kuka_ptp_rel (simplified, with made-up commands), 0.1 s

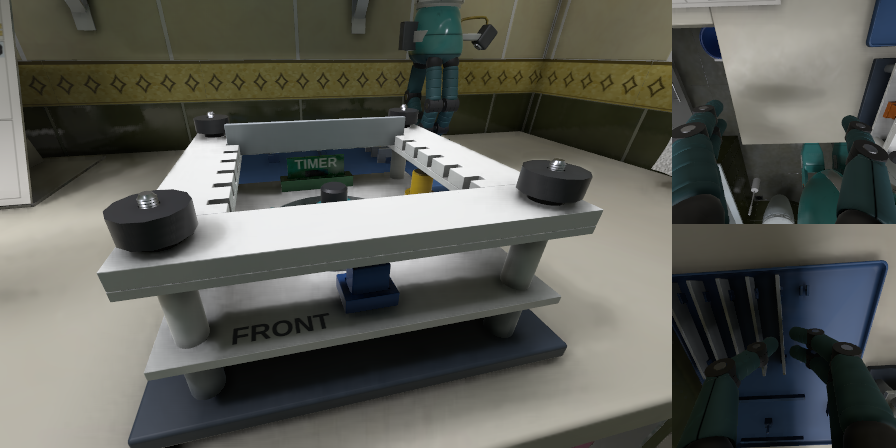R joints 107 56 -71 75 89 -89 -141, 620 -203 793, 0 -1 -100, -100 -8 0, 12, tips 0 -15 145, 12 14 147, -12 14 146. L joints 75 82 -18 131 -76 111 -21, 382 269 903, 0 0 -100, 0 -100 0, 126, tips 0 75 145, 12 -74 147, -12 -74 147. Torso joints 345. Base. Head -8 29. Camera 180 -12 891, 86 -12 -49, -14 -99 0

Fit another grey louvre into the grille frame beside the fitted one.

R: PTP_REL {A1 -0.09, A2 -0.11, A3 -0.02, A4 -0.02, A5 -0.09, A6 0.09, A7 0.06}
R: GRIP(11.7)
L: PTP_REL {A1 -0.08, A2 0.05, A3 0.05, A4 -0.01, A5 0.00, A6 -0.04, A7 -0.07}
